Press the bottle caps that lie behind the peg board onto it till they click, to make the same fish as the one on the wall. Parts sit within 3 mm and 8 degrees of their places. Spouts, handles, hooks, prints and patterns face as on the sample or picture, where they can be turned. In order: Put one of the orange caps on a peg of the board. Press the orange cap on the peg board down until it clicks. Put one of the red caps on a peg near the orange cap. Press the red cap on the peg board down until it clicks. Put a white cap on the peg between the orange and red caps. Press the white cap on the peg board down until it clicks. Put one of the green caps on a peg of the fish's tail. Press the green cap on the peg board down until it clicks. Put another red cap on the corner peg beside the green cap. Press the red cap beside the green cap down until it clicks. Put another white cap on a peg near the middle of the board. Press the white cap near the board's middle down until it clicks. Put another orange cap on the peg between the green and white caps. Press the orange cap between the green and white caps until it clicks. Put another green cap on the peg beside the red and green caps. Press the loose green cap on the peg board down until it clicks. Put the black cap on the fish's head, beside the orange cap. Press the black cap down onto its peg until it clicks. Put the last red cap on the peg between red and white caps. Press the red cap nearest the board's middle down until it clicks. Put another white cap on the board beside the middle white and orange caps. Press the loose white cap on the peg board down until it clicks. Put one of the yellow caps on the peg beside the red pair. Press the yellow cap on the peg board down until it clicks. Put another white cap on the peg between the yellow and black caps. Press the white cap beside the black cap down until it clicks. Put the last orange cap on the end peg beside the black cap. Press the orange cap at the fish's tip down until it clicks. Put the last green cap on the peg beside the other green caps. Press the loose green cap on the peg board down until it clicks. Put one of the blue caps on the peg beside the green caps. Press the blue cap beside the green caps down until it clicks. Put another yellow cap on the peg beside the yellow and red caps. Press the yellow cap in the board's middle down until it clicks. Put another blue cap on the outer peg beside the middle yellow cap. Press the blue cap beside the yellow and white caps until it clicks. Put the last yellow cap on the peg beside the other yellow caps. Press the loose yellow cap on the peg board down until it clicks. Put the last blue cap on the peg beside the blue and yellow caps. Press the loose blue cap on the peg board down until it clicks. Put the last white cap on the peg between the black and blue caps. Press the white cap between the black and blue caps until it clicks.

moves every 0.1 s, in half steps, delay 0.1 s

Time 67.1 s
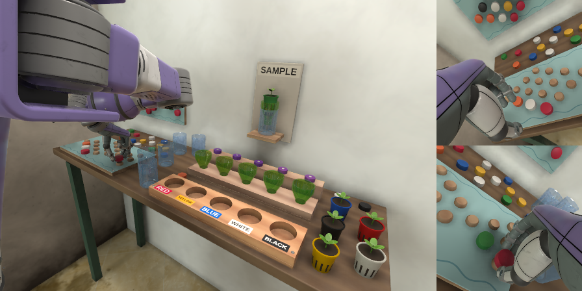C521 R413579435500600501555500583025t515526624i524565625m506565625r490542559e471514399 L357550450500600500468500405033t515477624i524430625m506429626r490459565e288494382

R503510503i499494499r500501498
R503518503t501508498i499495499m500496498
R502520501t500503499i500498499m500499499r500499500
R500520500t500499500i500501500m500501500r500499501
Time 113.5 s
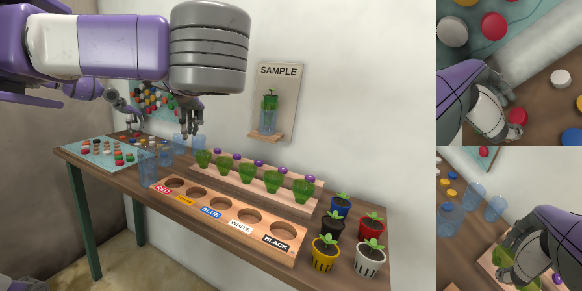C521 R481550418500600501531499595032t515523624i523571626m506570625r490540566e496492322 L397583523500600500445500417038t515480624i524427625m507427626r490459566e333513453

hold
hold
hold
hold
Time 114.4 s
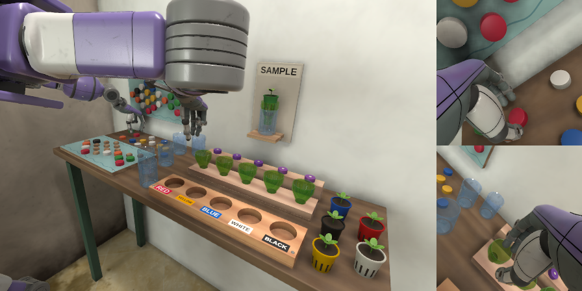C521 R481550417501600500531500595032t515523624i523571626m506570625r490540566e497492322 L398583523500600500445500417038t515480624i524427625m507427626r490459566e333513453

L496524502t500496500i500503500m500504500
L499524502t500494500i500505500m500506500
L500518500i500505500m500506500
L500510500t500499500i500501500m500502500
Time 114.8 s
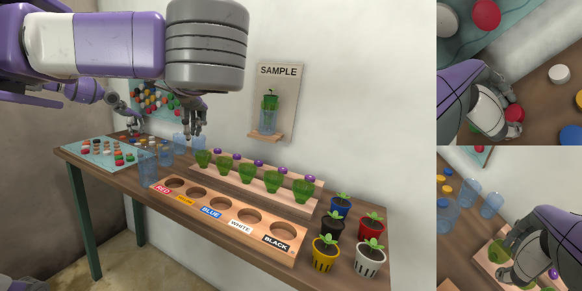C521 R481550417501600500531500595032t515523624i523571626m506570625r490540566e497492322 L397587524500600500445500417028t515475624i524431625m507432626r490459566e335515452

Lt501495499i499503500m499503499
Lt501490498i499504499m499505498r500500497
L500498497t501494499i500503499m500503499
L496486483500496500500t500494499i500503499m500503499r500500497
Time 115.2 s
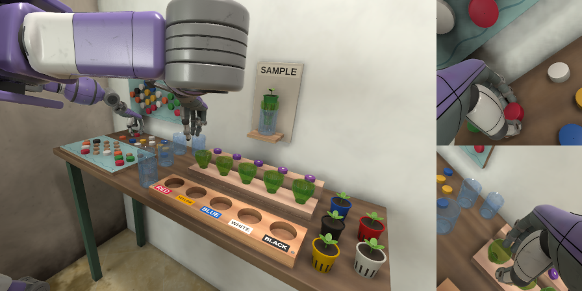C521 R481550417501600500531500595032t515523624i523571626m506570625r490540566e496492322 L397587523500600500445500417025t515473624i524432625m506434625r490459563e334516452

L490472463500490500500t500493498i500504499r500500497
R500500500 L480470433500482500500m500504499
L475476408499478502500t500492498r500500497e422472499
L475480397499476502500t500491498i499505499m500505498r500499497e431480494
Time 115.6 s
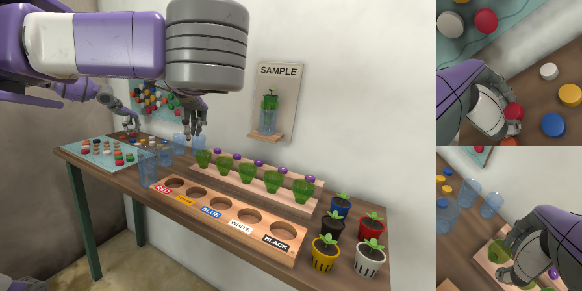C521 R481550417501600500531500595032t515523624i523571626m506570625r490540566e497492322 L393581508500600501456500410024t515473624i524433625m506434625r490459559e320510453

L474486394498478499500t500490498e438492489
L473488393498478499500t501490498i499506499m500506498r500499498e448502487
L471490392497478500500r500499498e458504488
L473492390499478502500e469508490
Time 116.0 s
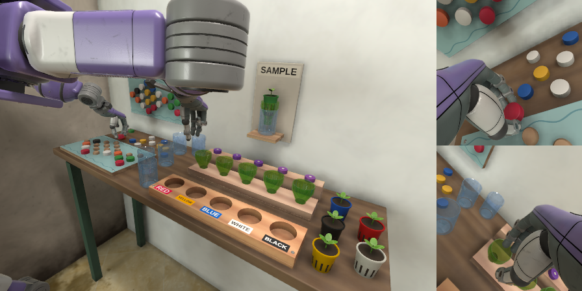C521 R481550417500600500531500595032t515523624i523571626m506570625r490540566e497492322 L387579485501600501471501404024t515473624i524433625m507434625r490458556e308510450

L474496394499478502500e481512492
L474498391497478500500e488516492
L474502394496478502500e497520495
L477506415497480503500e507522495
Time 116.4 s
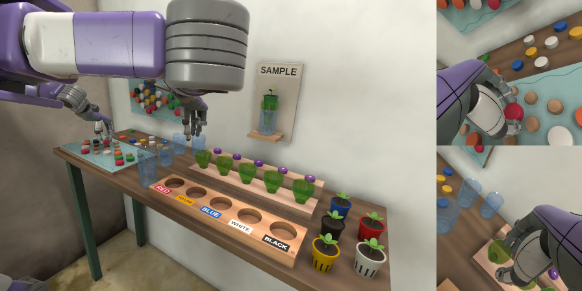C521 R481550417501600500531500595032t515523624i523571626m506570625r490540566e497492322 L383578465501600501485501401024t515473624i524433625m507434625r490458556e305513448

L483506436499482502500e511520496
L491504464
hold
L500502497499500502500
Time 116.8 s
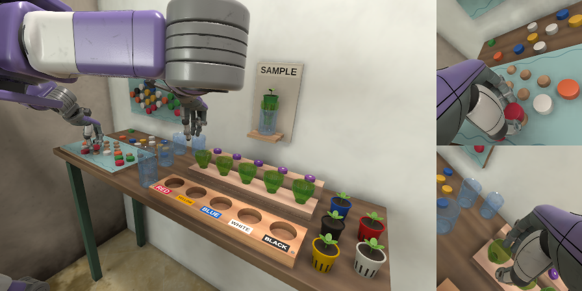C521 R481550417501600500531500595032t515523624i523571626m506570625r490540566e497492322 L380579457501600500493500400024t515473624i524433625m507434625r490458556e306515448

L500502500
hold
hold
L502508501
L502518501t500492498i500504499m500503499
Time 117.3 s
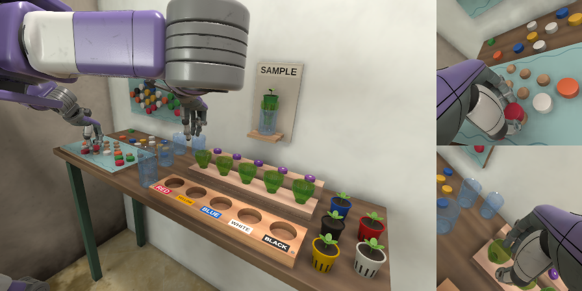C521 R481550417501600500531500595032t515523624i523571626m506570625r490540566e497492322 L381579457500600500493500400024t515473624i524433625m507434625r490458556e306516448

L500522500t500497500i500501500m500501500
L498520499t500501500i500499500m500499500
L500514500t500501500i500499500m500499500
L500504500t500502500i500498500m500498500
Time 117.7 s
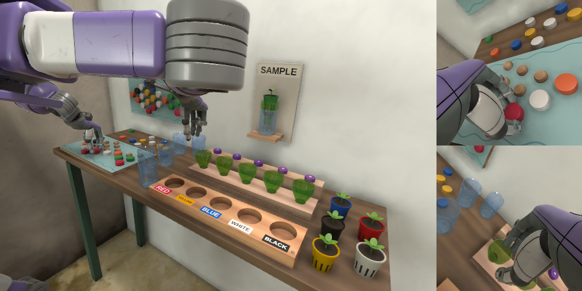C521 R481550417501600500531500595032t515523624i523571626m506570625r490540566e497492322 L381583457500600500493500400027t515475624i524432625m507433625r490458556e307518447

L500488500t500502500i500497500m500498500
L500474503m500498500
L501474517m500498500r500501504
L503484531m500498500r500502506
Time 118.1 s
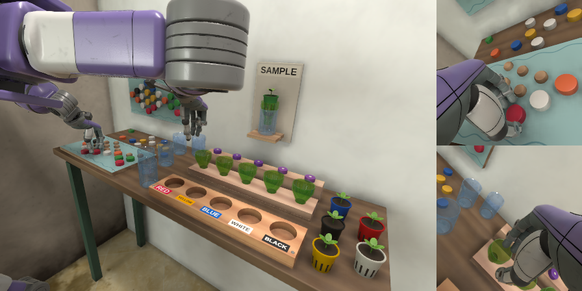C521 R481550417501600500531500595032t515523624i523571626m506570625r490540566e497492322 L381579458500600500493500400031t514476624i524429625m507431625r490458557e306516448

L501500530r500502506
L500512521r500501505e503496503
L501526511r500500504
L502532504
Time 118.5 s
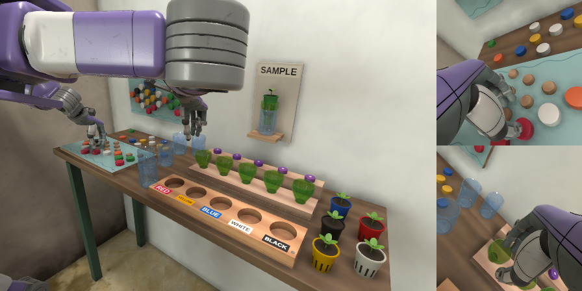C521 R481550417501600500531500595032t515523624i523571626m506570625r490540566e497492322 L381581463500600500493500400033t514477624i524429625m507429625r490460564e306515448

L498534499t502499500
hold
Lt505498501
hold
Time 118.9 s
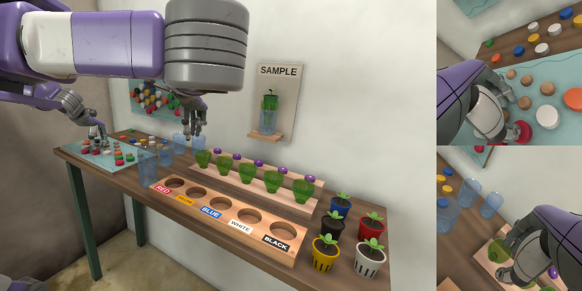C521 R481550417501600500531500595032t515523624i523571626m506570625r490540566e497492322 L382581463501600499493499400034t512478624i524429625m507429625r490460566e306515448

L497524500t506500501i500498500m500498500
L508500509503504503500t507501501
L526476522504512501500
L556466542506520500500e534476516
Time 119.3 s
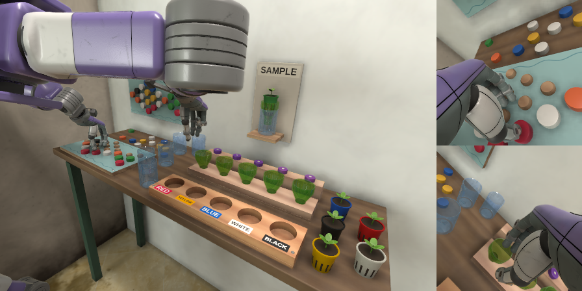C521 R481550417501600500531500595032t515523624i523571626m506570625r490540566e497493322 L383580464500600498490498400036t516479624i524428625m507428625r490460566e307514449

L574476555503526500500t499500500e550476519
L585490564501528498500t497500500e560484516
L586500568501526498500
L584506568501526498500
